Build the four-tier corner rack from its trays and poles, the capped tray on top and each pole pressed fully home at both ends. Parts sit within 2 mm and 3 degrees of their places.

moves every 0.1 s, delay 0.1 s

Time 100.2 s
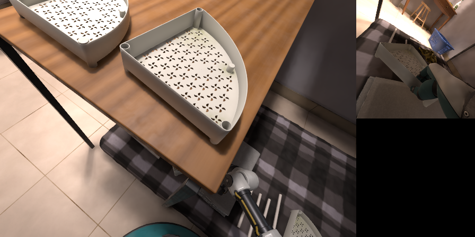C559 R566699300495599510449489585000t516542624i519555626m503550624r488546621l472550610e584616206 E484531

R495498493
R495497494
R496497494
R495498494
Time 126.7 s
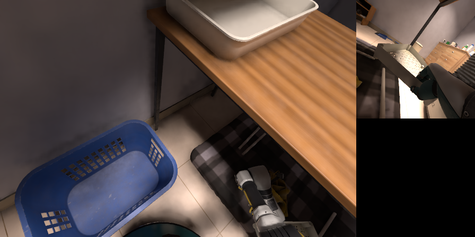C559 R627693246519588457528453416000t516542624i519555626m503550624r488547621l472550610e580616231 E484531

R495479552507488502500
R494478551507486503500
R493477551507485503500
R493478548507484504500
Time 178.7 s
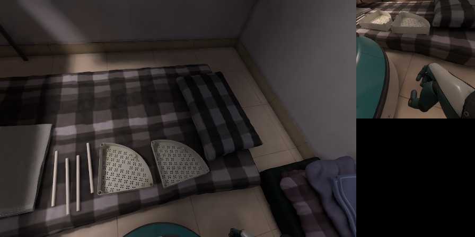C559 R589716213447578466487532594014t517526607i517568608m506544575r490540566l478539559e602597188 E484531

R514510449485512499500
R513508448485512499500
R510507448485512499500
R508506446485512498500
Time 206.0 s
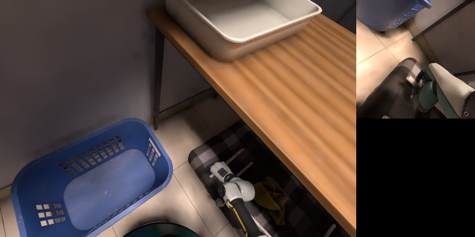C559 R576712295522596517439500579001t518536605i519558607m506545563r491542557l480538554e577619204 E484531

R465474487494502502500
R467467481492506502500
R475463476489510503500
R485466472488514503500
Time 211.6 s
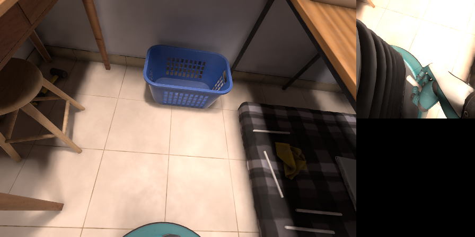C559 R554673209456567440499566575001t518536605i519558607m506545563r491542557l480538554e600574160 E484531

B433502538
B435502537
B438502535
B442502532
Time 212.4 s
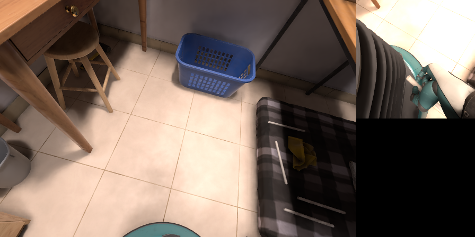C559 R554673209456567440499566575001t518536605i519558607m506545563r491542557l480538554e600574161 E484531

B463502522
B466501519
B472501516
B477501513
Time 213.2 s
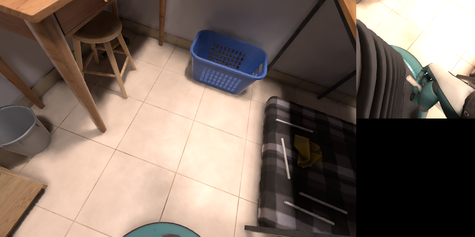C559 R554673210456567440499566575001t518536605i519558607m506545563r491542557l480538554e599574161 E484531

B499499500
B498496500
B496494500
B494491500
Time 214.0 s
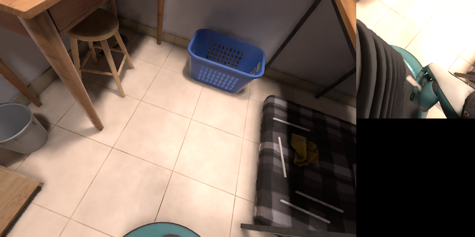C559 R554673209456567440499566575001t518536605i519558607m506545563r491542557l480538554e600574160 E484531

B488481500
B486478500
B485476500
B484474500
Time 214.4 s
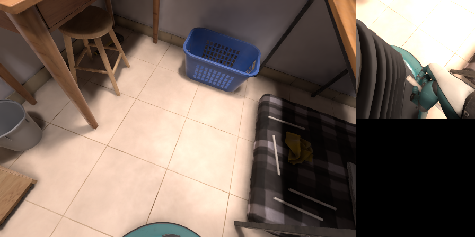C559 R554673209456567440499566575001t518536605i519558607m506545563r491542557l480538554e600574160 E484531

B483472500
B482471500
B481469500
B479467500
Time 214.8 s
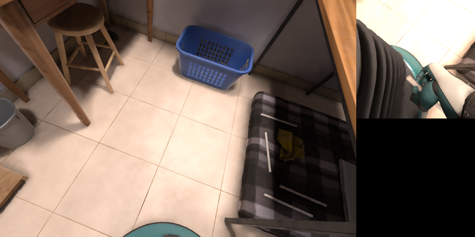C559 R554673209456567440499566575001t518536605i519558607m506545563r491542557l480538554e600574160 E484531

B478464500
B477463499
B476462499
B475461500
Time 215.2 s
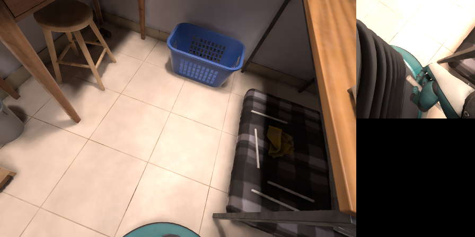C559 R554673209456567440499566575001t518536605i519558607m506545563r491542557l480538554e600574160 E484531

B474458500
B473457500
B473456500
B472455500
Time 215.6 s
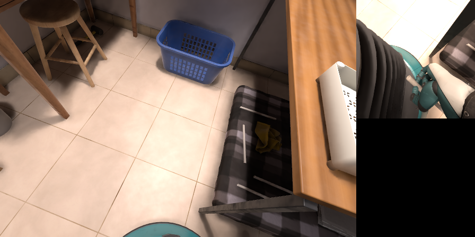C559 R554673209456567440499566575001t518536605i519558607m506545563r491542557l480538554e600574160 E484531

B471454500
B471453500
B470452500
B469451500
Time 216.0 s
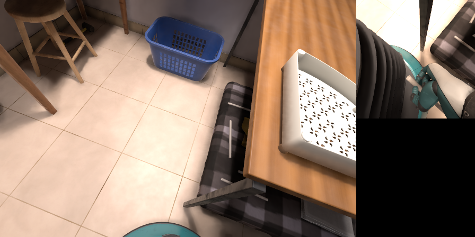C559 R554673209456567440499566575001t518536605i519558607m506545563r491542557l480538554e600574160 E484531

B469450500
B469450499
B469449499
B468449500
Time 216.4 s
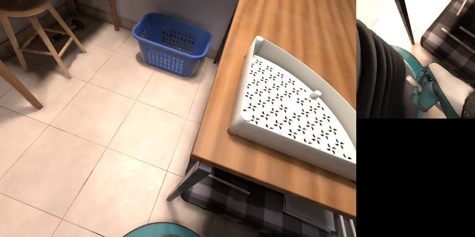C559 R554673209456567440499566575001t518536605i519558607m506545563r491542557l480538554e600574160 E484531

B468448500
B468449500
B468449500
B468448500
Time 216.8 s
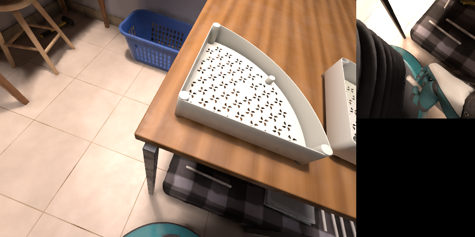C559 R554673209456567440499566575001t518536605i519558607m506545563r491542557l480538554e600574160 E484531

B468448500
B468449500
B468449500
B468449499
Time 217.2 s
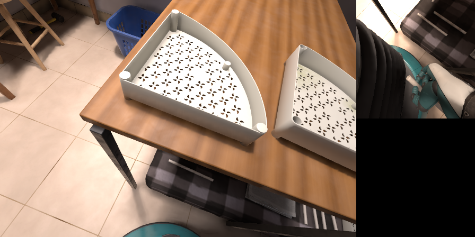C559 R554673209456567440499566575001t518536605i519558607m506545563r491542557l480538554e600574160 E484531

B469450499
B470451500
B470452500
B470452500
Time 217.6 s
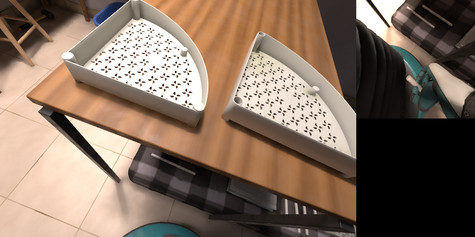C559 R554673209456567440499566575001t518536605i519558607m506545563r491542557l480538554e599574160 E484531

B471453500
B472454500
B472456500
B473457500
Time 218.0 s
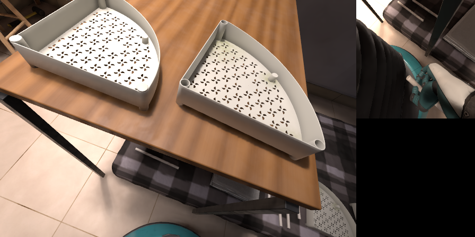C559 R554673209456567440499566575001t518536605i519558607m506545563r491542557l480538554e599574160 E484531

B474458500
B475459500
B476461500
B476462500
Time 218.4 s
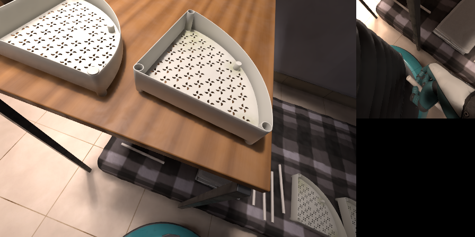C559 R554673209456567440499566575001t518536605i519558607m506545563r491542557l480538554e599574160 E484531

B477464499
B479466499
B480468500
B481470500
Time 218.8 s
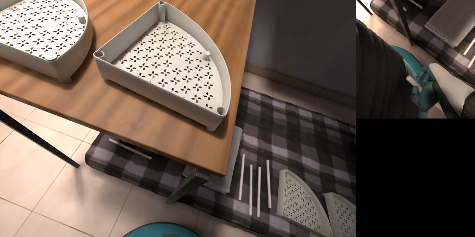C559 R554673209456567440499566575001t518536605i519558607m506545563r491542557l480538554e599574160 E484531

B482472500
B484473500
B485475500
B486477500
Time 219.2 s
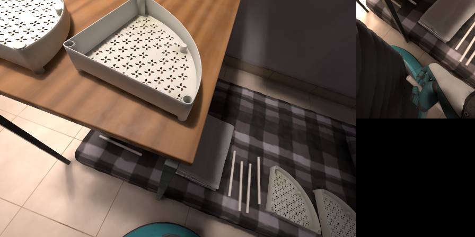C559 R554673209456567440499566575001t518536605i519558607m506545563r491542557l480538554e599574160 E484531

B487480500
B489482500
B490484500
B491486500
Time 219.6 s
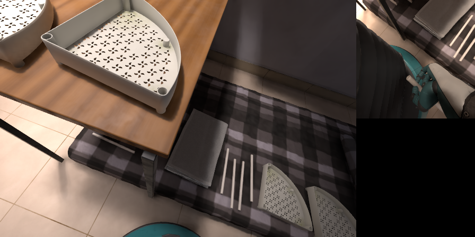C559 R554673209456567440499566575001t518536605i519558607m506545563r491542557l480538554e599574160 E484531

B493488500
B494491500
B496493500
B497495500
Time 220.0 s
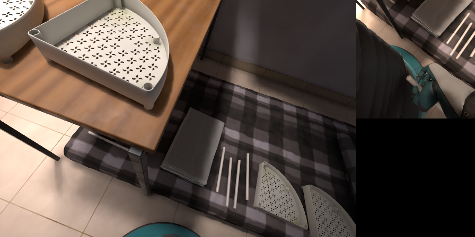C559 R554673209456567440499566575001t518536605i519558607m506545563r491542557l480538554e599574160 E484531

hold
B499498500
B498496500
B496492500
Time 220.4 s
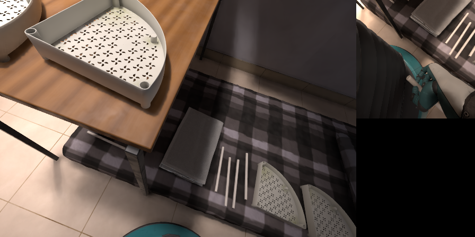C559 R554673209456567440499566575001t518536605i519558607m506545563r491542557l480538554e600574160 E484531

B493487500
B491482500
B489477500
B487474500
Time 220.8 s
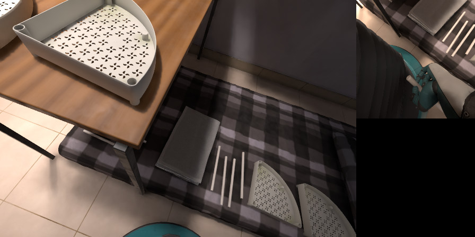C559 R554673209456567440499566575001t518536605i519558607m506545563r491542557l480538554e600574160 E484531

B485470501
B484467501
B482463500
B481460500
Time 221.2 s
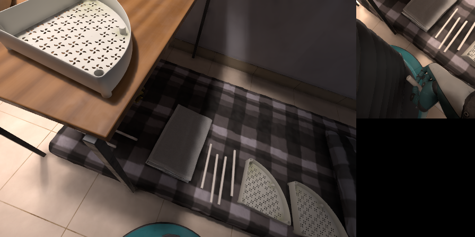C559 R554673209456567440499566575001t518536605i519558607m506545563r491542557l480538554e600574160 E484531

B479457501
B478455501
B477453500
B476451500
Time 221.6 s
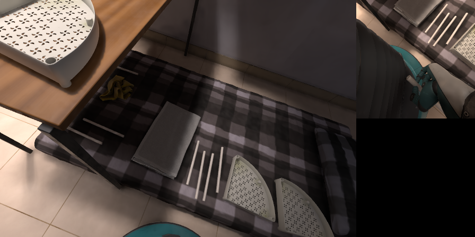C559 R554673209456567440499566575001t518536605i519558607m506545563r491542557l480538554e600574160 E484531

B475450501
B475448501
B475448500
B474448500
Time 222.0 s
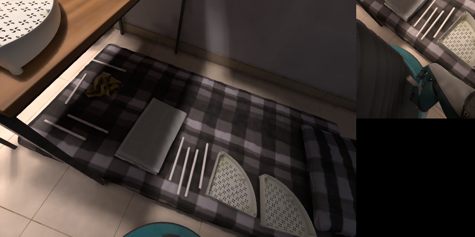C559 R554673209456567440499566575001t518536605i519558607m506545563r491542557l480538554e600574160 E484531

B474448501
B475448501
B475449501
B476451500
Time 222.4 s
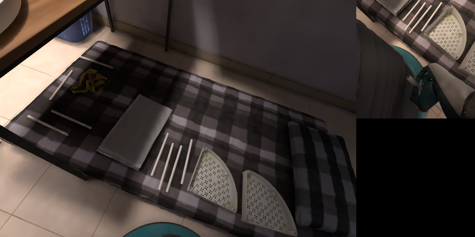C559 R554673209456567440499566575001t518536605i519558607m506545563r491542557l480538554e599574160 E483531

B477452500
B478454500
B479457501
B480460501
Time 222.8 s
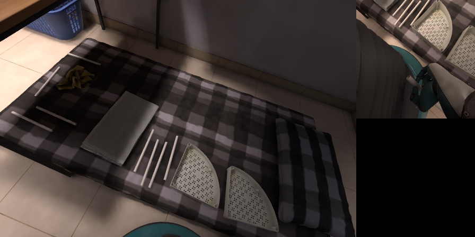C559 R554673209456567440499566575001t518536605i519558607m506545563r491542557l480538554e599574160 E484531

B482463501
B483466500
B485470500
B487473500
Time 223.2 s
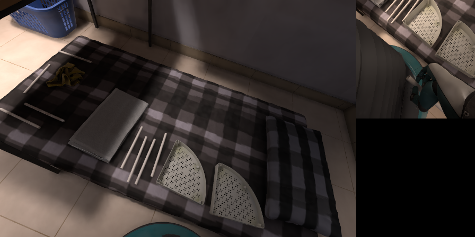C559 R554673209456567440499566575001t518536605i519558607m506545563r491542557l480538554e599574160 E484531

B489477500
B491481500
B493486500
B495491501
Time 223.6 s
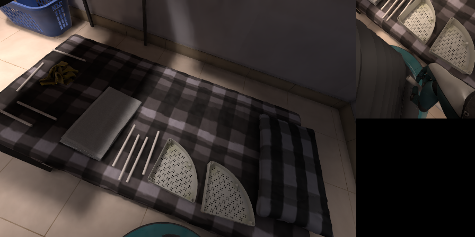C559 R554673209456567440499566575001t518536605i519558607m506545563r491542557l480538554e599574160 E484531

B498495500
hold
hold
hold
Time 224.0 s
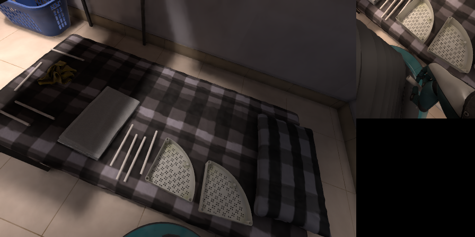C559 R554673209456567440499566575001t518536605i519558607m506545563r491542557l480538554e599574160 E484531

R502496509503498498500
R505493521506496497500
R506489534509494496500
R504487543511493496500
